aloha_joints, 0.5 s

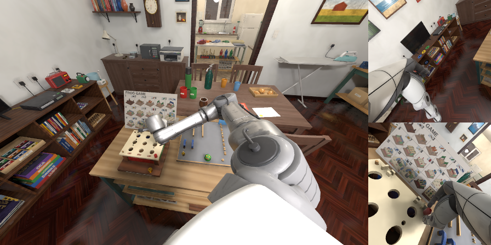R joints 51 59 -77 115 29 -93 113, 611 -318 125, -2 -10 -99, 75 -65 5, 11, tips 15 31 134, 17 71 136, 7 45 78, -11 43 71. L joints 119 129 -87 133 -86 84 -137, 353 419 492, -1 0 -100, -97 -26 1, 104, tips 9 10 133, 25 -112 135, 6 -113 135, -11 -113 131. Torso joints 794. Base. Head -42 42. Camera 116 -55 719, 55 -50 -67, -67 -74 0
[2.080, 2.246, -1.520, 2.313, -1.493, 1.472, -2.396, 1.00, 0.009, 0.010, 0.133, 0.025, -0.112, 0.135, 0.006, -0.113, 0.135, -0.011, -0.113, 0.131, 0.883, 1.023, -1.335, 2.006, 0.501, -1.629, 1.968, 0.11, 0.015, 0.031, 0.134, 0.017, 0.071, 0.136, 0.007, 0.045, 0.078, -0.011, 0.043, 0.071, 0.794, 0.000, 0.000, 0.000, -0.733, 0.734]

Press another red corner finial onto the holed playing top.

[2.080, 2.246, -1.520, 2.313, -1.493, 1.472, -2.396, 1.00, 0.009, 0.010, 0.133, 0.025, -0.112, 0.135, 0.006, -0.113, 0.135, -0.011, -0.113, 0.131, 0.889, 1.037, -1.304, 2.007, 0.569, -1.618, 1.952, 0.12, 0.015, 0.031, 0.134, 0.017, 0.071, 0.135, 0.007, 0.046, 0.079, -0.011, 0.043, 0.071, 0.793, 0.000, 0.000, 0.000, -0.733, 0.734]
